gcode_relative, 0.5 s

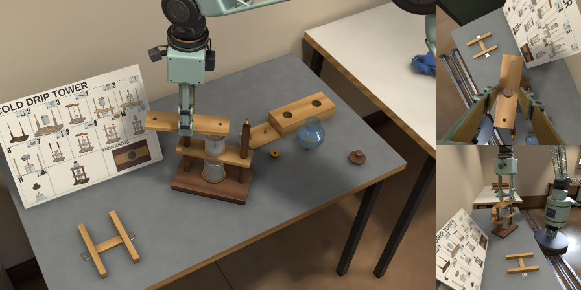R 867 98 306, 2 1 -100, 49 -87 0, 57. Base. Camera 300 893 1275, 35 -58 -74, -84 -54 3

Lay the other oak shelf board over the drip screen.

G91 G1 X-31.4 Y-67.3 Z32.6 A0.1 B0.4 C-8.9 S47.4
